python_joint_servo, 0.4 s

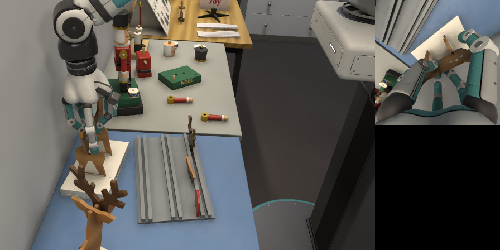R joints -22 67 56 1 61 24, 689 263 129, -8 -2 -100, 100 -4 -8, 5, tips 0 -5 146, 70 -23 147, 6 11 144, -7 11 144, -70 -23 147. Torso joints 799. Base. Camera 454 952 637, 3 -82 -57, -100 -8 6
arm.servo_j([-0.389, 1.164, 0.985, 0.019, 1.073, 0.418])
arm.gripper.move(0.005)
arm.move_thumb(0.000, -0.005, 0.146)
arm.move_index(0.070, -0.023, 0.147)
arm.move_middle(0.006, 0.011, 0.144)
arm.move_ring(-0.007, 0.011, 0.144)
arm.move_little(-0.070, -0.023, 0.147)
torso.move(0.799)
base.move(0.000, 0.000, 0.000)

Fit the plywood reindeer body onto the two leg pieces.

arm.servo_j([-0.389, 1.183, 0.972, 0.019, 1.067, 0.418])
arm.gripper.move(0.000)
arm.move_thumb(0.000, 0.011, 0.135)
arm.move_middle(0.000, 0.000, 0.136)
arm.move_ring(0.000, 0.000, 0.136)
